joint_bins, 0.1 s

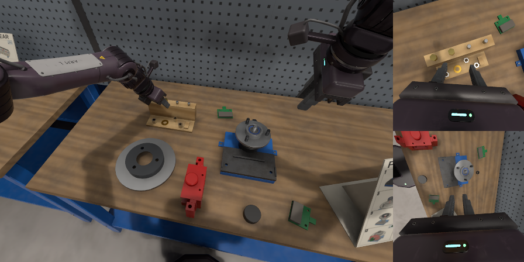R joints 154 53 -121 121 -83 26 -106, 440 -236 387, 29 0 -96, 93 -21 28, 19. L joints 99 26 -122 65 -38 13 -75, 711 146 139, 40 -26 -88, -56 -83 -1, 54. Torso joints 797. Base. Head 0 50. Camera 133 -1 653, 63 0 -77, 0 -100 0

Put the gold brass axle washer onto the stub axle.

127 128 128 128 128 128 128 44 127 129 129 128 129 128 129 124 128 128 128 128 128 128
